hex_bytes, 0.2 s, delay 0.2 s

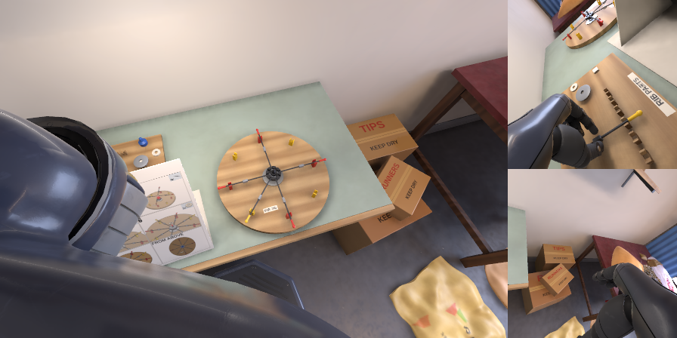R 503 253 65, 0 100 0, 43 0 91, 96, tips 15 -12 123, 21 106 124, 4 106 125, -13 107 122, -28 104 102. L -494 684 366, 0 100 -1, -96 0 -29, 4, tips 15 -33 125, 16 -60 126, 6 -44 74, -10 -40 66, -22 -39 60. Base. Head 25 62. Camera 1505, 0 88 47, 100 0 0

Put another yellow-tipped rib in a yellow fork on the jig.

800800800800800800000800800800800800800800800800800800800800800800802803811800800800F62800800800800800800800800800800800800800800800800800800800800
